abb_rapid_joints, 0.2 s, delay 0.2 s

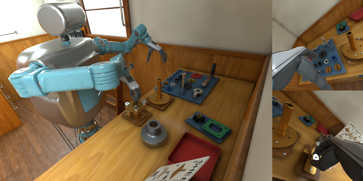R joints 102 -9 -100 104 -109 110 -33, 379 50 937, 0 0 -100, 81 -59 0, 15, tips 16 30 124, 24 61 125, 6 59 125. L joints 35 66 -1 130 64 -96 37, 441 356 1041, 0 0 -100, -100 0 0, 96, tips 15 12 123, 21 -106 124, 4 -106 125. Torso joints 277. Base. Camera 630 -548 1397, -31 78 -54, 95 31 -9
T_ROB_R: MoveAbsJ [101.9,-9.4,-100.3,103.9,-108.5,110.5,-32.6], vmax, fine, tool0;
T_ROB_R: g_MoveTo 15.3;
T_ROB_R: Set_thumb [16.4,29.8,123.8];
T_ROB_R: Set_index [24.3,60.7,124.9];
T_ROB_R: Set_middle [6.1,59.5,124.7];
T_ROB_L: MoveAbsJ [35.5,66.4,-1.4,129.7,64.5,-95.5,36.5], vmax, fine, tool0;
T_ROB_L: g_MoveTo 96.0;
T_ROB_L: Set_thumb [15.1,12.0,123.1];
T_ROB_L: Set_index [21.2,-105.7,124.2];
T_ROB_L: Set_middle [4.1,-106.2,125.3];
Set_torso [276.8];
Set_base [0.0,0.0,0.0];

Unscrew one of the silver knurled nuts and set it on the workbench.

T_ROB_R: MoveAbsJ [103.4,7.6,-102.5,123.3,-129.2,84.4,-76.7], vmax, fine, tool0;
T_ROB_R: g_MoveTo 0.7;
T_ROB_R: Set_thumb [16.7,57.8,111.8];
T_ROB_R: Set_index [21.6,47.2,119.9];
T_ROB_R: Set_middle [5.4,45.6,117.7];
T_ROB_L: MoveAbsJ [35.6,66.5,-1.5,129.7,64.4,-95.6,36.5], vmax, fine, tool0;
Set_base [0.1,0.1,0.0];
